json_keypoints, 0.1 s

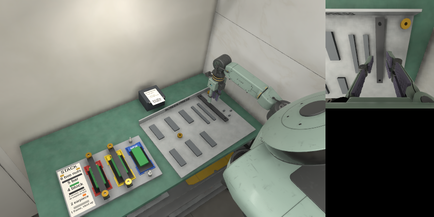R 702 -306 83, 0 0 -100, 4 -100 0, 33. Base. Camera 62 479 1021, 56 -39 -73, -53 -84 4
{"arm": {"points": [701.9, -305.5, 203.3, 701.0, -279.4, 83.2, 703.0, -332.6, 83.4]}, "base": [0.0, 0.0, 0.000]}

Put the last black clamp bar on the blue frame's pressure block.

{"arm": {"points": [689.7, -306.2, 187.3, 688.8, -279.9, 67.2, 690.9, -333.1, 67.4]}, "base": [0.0, -0.1, 0.000]}
